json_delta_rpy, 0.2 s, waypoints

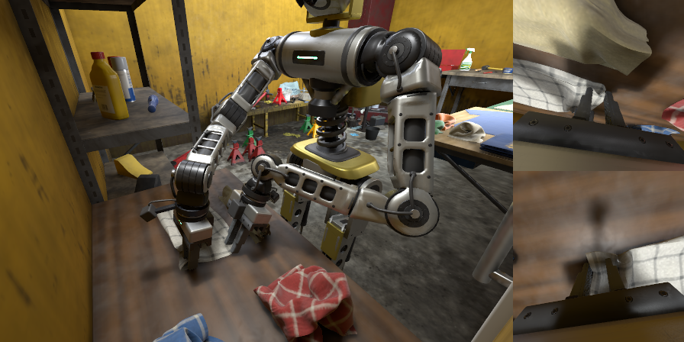R 506 87 835, 18 -2 -98, 3 -100 3, 26. L 403 102 837, 48 -2 -88, -2 100 -3, 22. Base. Camera 580 517 1269, -45 -76 -46, -85 52 -2

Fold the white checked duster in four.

{"right": {"position": {"x": 0.0, "y": 2.9, "z": -3.0}, "rotation": {"roll": 0.5, "pitch": 0.0, "yaw": -0.5}, "grip": 0.19}, "left": {"position": {"x": -0.1, "y": 2.1, "z": -4.0}, "rotation": {"roll": 0.5, "pitch": 0.5, "yaw": 0.0}, "grip": 0.15}, "base": {"forward": -0.2, "left": 0.0, "turn_left": 0.0}}
